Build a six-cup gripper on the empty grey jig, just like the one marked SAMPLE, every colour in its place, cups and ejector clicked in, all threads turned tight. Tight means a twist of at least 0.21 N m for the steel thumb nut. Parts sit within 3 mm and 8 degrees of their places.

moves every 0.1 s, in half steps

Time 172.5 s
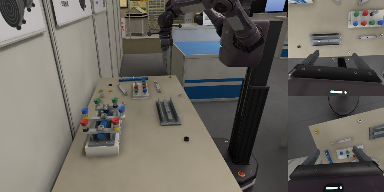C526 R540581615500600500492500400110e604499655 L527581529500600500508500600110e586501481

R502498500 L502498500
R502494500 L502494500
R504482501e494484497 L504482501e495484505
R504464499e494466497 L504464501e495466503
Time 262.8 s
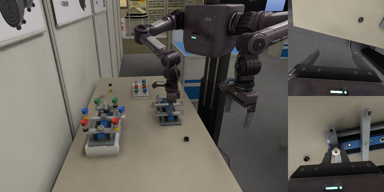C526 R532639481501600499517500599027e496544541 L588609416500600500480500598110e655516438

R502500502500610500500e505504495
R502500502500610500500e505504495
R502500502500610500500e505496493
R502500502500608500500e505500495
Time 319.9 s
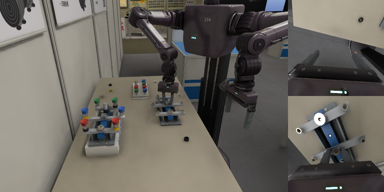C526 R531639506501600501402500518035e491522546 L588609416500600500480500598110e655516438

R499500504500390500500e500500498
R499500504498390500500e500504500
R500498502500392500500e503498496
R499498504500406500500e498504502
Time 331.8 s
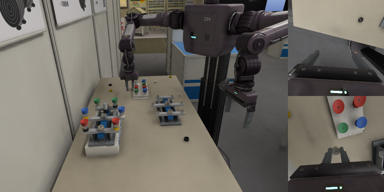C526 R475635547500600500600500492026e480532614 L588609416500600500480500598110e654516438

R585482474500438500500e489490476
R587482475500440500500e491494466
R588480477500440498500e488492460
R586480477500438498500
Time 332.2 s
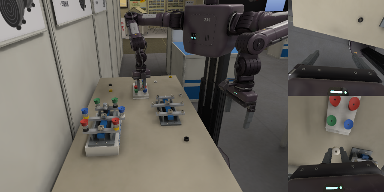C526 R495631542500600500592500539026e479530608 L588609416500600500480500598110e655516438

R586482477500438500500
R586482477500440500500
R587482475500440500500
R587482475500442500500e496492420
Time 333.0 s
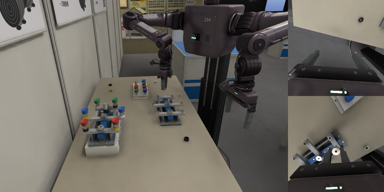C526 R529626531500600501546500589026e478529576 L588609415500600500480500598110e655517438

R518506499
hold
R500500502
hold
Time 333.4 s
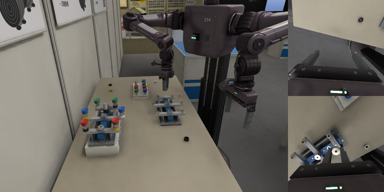C526 R530627531500600501546500589026e478530574 L588609416500600500480500598110e655517438

hold
hold
hold
R499498504
hold
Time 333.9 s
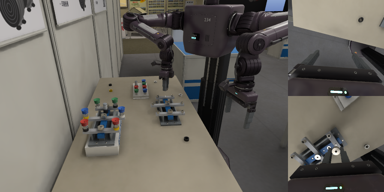C526 R530627531500600501546499589026e478530574 L588609416500600500480500598110e655517438

hold
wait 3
R499500504
hold
R499500504
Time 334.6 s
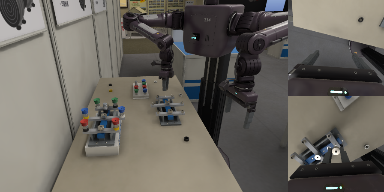C526 R530627531500600501546499589026e478530574 L588609416500600500480500598110e655517438

hold
hold
R499510504
R499522504498500500500
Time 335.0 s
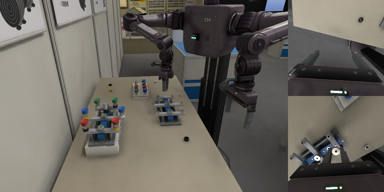C526 R530629531500600501546499589026e478530574 L588609416500600500480500598110e655517438

R500532502
R500534502
R499528504
R500518502
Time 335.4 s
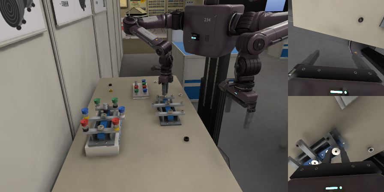C526 R529635531500600500546500589026e478535574 L588609416500600500480500598110e655517438

R502512502
R501510504
R499506504
hold
hold
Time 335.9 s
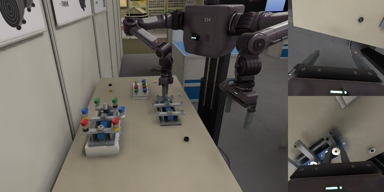C526 R530637531500600500546500589026e478536574 L588609416500600500480500598110e655517438

R499502504500528500500
R499502504500558500500e502506500
R499502504500584500500
R499502504500602500500
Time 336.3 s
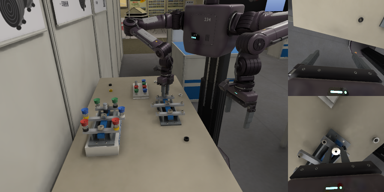C526 R530637531500600500576500564026e478538575 L588609416500600500480500598110e654516438

R499502504500610500500
R499502504500612500500e501516506
R501502504500612500500
R501502504500608500500
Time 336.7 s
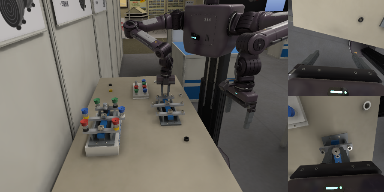C526 R530637531500600500599500486026e478542577 L588609416500600500480500598110e654516438

R501502504500592500500
R501502504500572500500e502508500
R501502504500542500500
hold
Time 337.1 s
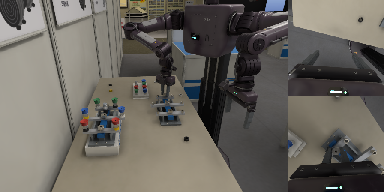C526 R530637531500600500578500438026e479544578 L588609416500600500480500598110e655516438

hold
R500498502
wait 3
R500500502500500500510
R500500502500500500509
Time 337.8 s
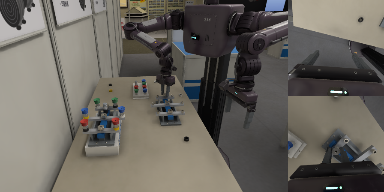C526 R530637531500600500578500437026e479544578 L588609416500600500480500598110e655516438

hold
hold
R501498504500498500500
R501500504500476500500
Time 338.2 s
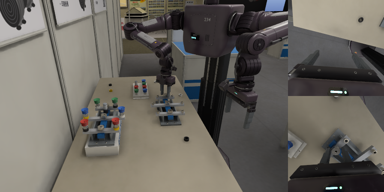C526 R530637531500600500580500439035e479544578 L588609416500600500480500598110e655516438

R501502504500448500500
R500500502500422500500
R500500502500400500500e497482491
R499500504500390500500
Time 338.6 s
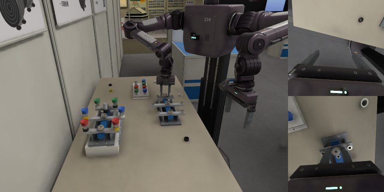C526 R530637531500600500599500489035e478542576 L588609416500600500480500598110e655516438

R500498502500388500500
R500498502498388500500e499478492
R502500502498388500500
R500498502500388500500
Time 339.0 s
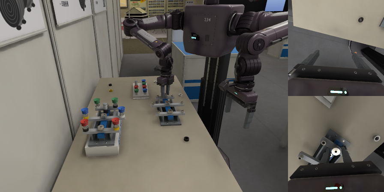C526 R530637531500600500566500575035e478538574 L588609416500600500480500598110e655516438

R500498502500388500500e502480488
R500500502500388500500
R502500502500388500500e503476482
R502500502500388500500
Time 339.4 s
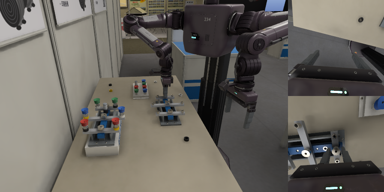C526 R530638531500600500497500600035e479533571 L588609416500600500480500598110e654516438

R500498502500388500500
R499498504500388500500e504476488
R499498504498386500500
R502500502500386498500
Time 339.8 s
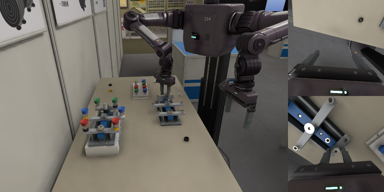C526 R530637531500600500416500554035e479528568 L588609416500600500480500598110e654516438

R502500502500388500500
R500498502500388500500e503490492
R499498504500388500500
R499500504500388500500e500504502
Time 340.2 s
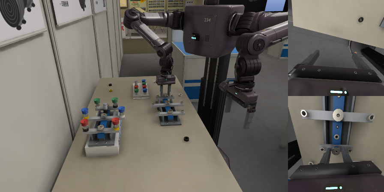C526 R530637531500600501404500472035e480525566 L588609416500600500480500598110e655517438

R500500502500388498500
R501500504500388498500e500496498
R500498502498390500500e497506506
R502500502500404500500
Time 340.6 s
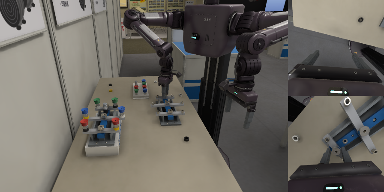C526 R530637531500600500457500410035e480526566 L588609416500600500480500598110e654516438

R500500502500422500500
R500498502500452500500
hold
hold
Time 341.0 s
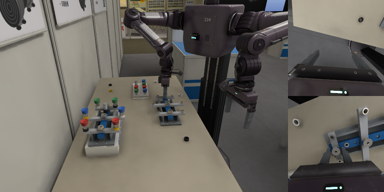C526 R530637531500600501485501401035e481525565 L588609416500600500480500598110e655516438

R499500504500500500465
hold
hold
hold
hold
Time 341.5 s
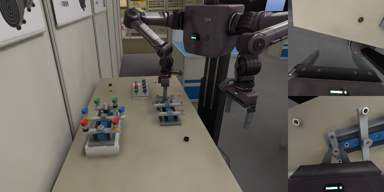C526 R530637531500600501485501401026e481525565 L588609416500600500480500598110e655516438

hold
R501500504500502500500
R501500504500524500500
R501500504500552500500
R501500504500580500500
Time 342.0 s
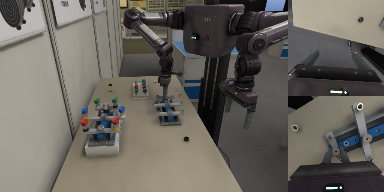C526 R530637531500600501466500406026e480526566 L588609416500600500480500598110e655516438

R501500504500602500500
R502500502500612500500e496522516 Le494500497
R502500502500614500500
R502500502500612500500
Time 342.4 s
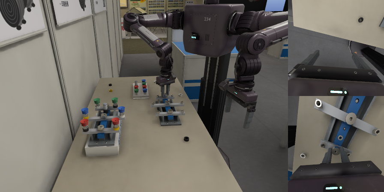C526 R530637531500600501408500460026e479531570 L588609416500600500480500598110e655517438

R502500502500612500500
R502500502500614500500e498520512
R502500502500614500500
R502500502500612500500
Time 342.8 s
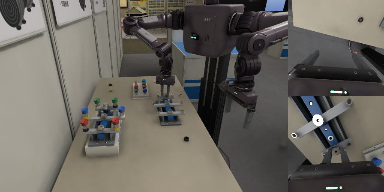C526 R530637531501600500410500544026e478536573 L588609416500600500480500598110e655517438

R502500502500612500500e498518512
R502500502500614500500
R502500502500614500500
R502500502500614500500e501516508
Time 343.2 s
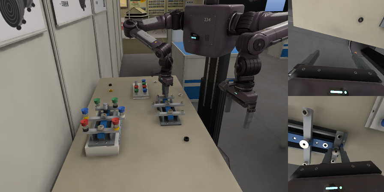C526 R530638531501600500475500597026e478540576 L588609416500600500480500598110e655517438

R500500502500612500500
R500500502500612500500
R500500502500612500500e501498496
R499500504500614500500
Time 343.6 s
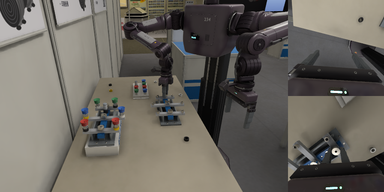C526 R530638531500600499557501582026e478542577 L588609416500600500480500598110e655517438

R499500504500614500500e502504500
R502500502500614500500e501496492
R501500504500612500500e499492492
R501500504500612500500
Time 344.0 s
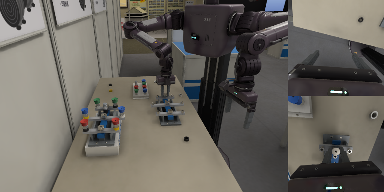C526 R530638531500600499599501510026e478542577 L588609416500600500480500598110e655517438

R501500504500612500500
R501500504500598500500e501512504
R499500504500578498500
R501500504500548498500
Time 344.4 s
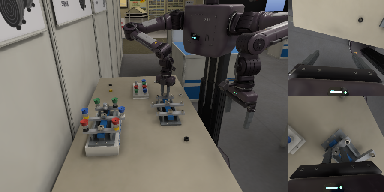C526 R530638531500600500581500441026e479545578 L588609416500600500480500598110e655517438

R501500504500518500500
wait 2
R501500504500500500510
R501500504500500500509
hold
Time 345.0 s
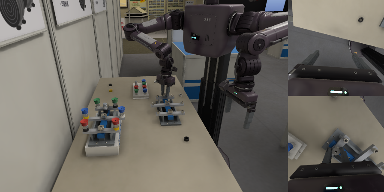C526 R530638531499600500575501434026e479545578 L588609416500600500480500598110e655517438

hold
hold
hold
R498498500500488500500
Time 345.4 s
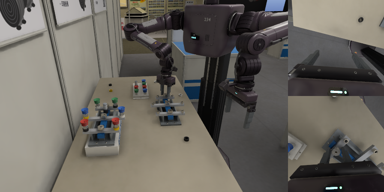C526 R530638531499600500576500435035e479545578 L588609416500600500480500598110e655517438

R498498500500462500500
R500500502500434500500
R502500502500410500500e497484491
R502498502500394500500
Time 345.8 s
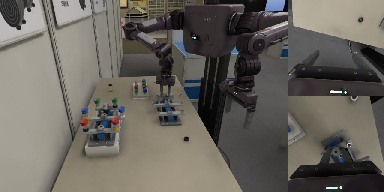C526 R530638531500600500597500475035e479543577 L588609416500600500480500598110e655517438

R500498502500388500500
R500498502500388498500e499480492
R499500504500388498500
R500500502498388500500
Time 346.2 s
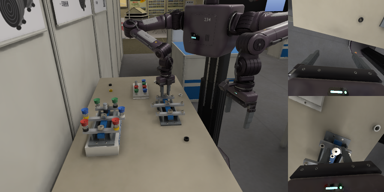C526 R530638531500600500582500557035e478539575 L588609416500600500480500598110e655517438

R502500502498388500500e502478486
R502498502500388500500
R500498502500388500500
R500498502500388500500
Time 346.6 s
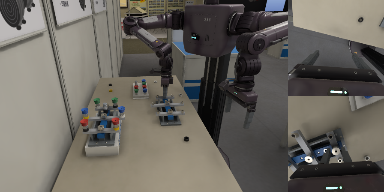C526 R530638531501600500511500599035e478535573 L588609416500600500480500598110e655517438

R499500504500388500500e503474482
R501500504500388500500
R502498502500386500500
R500498502500388498500
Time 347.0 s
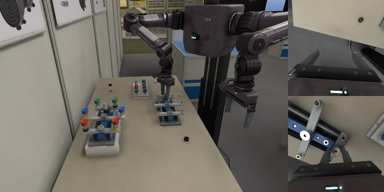C526 R530638531500600501431499573035e479530569 L588609416500600500480500598110e655517438

R499500504500388498500e504476488
R499500504498388500500
R500500502498388500500e503492490
R500498502500388500500
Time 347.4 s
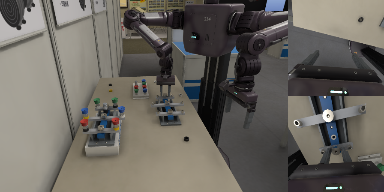C526 R530638531500600501400500496035e480526566 L588609416500600500480500598110e655517438

R502498502500388498500e500500500
R500498502500388498500e497508508
R499500504500388500500
R499500504498394500500e500502500
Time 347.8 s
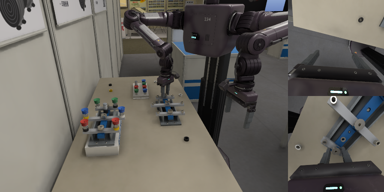C526 R530638531500600501438501422035e480526566 L588609416500600500480500598110e655517438

R500500502500412500500
R500498502500438500500
R500498502500470500500
hold
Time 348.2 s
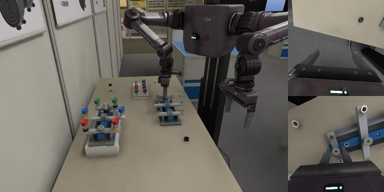C526 R530638531499600501481501402035e480525565 L588609416500600500480500598110e655517438

hold
R502500502500500500465
hold
hold
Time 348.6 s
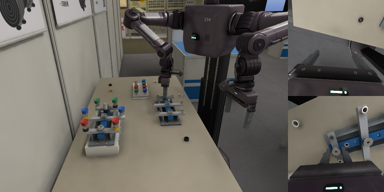C526 R530638531499600501482501402035e481525565 L588609416500600500480500598110e655517438

hold
hold
hold
R499498504498502500500
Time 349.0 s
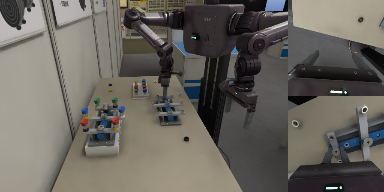C526 R530638531499600501481501402026e481525565 L588609416500600500480500598110e655517438

R499498504498524500500
R499498504500552500500
R499498504500580500500
R499500504500600500500
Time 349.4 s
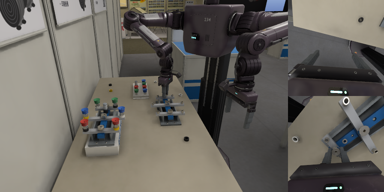C526 R530638531500600501439500421026e480528567 L588609416500600500480500598110e655517438

R501500504500608500500
R501500504500612500500
R501500504500612500500
R501500504500612500500
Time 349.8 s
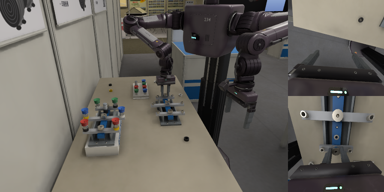C526 R530638531500600500400500493026e479534572 L588609416500600500480500598110e655517438

R501500504500612500500e498518512
R501500504500612500500
R501500504500612500500
R501500504500612500500
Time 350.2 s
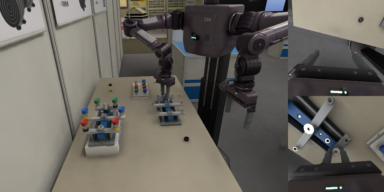C526 R530638531501600500430500571026e478538575 L588609416500600500480500598110e655517438

R501500504500612500500e501516508
R501500504500614500500
R501500504500612500500
R502500502500612500500
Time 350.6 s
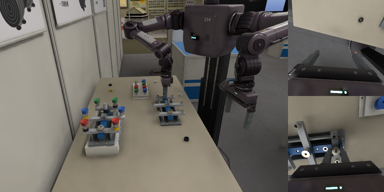C526 R530638531500600499508501600026e478542578 L588609416500600500480500598110e655517438

R502500502500612500500e501502496
R502500502500612500500e497488491
R502500502500612500500
R502500502500614500500e500504500
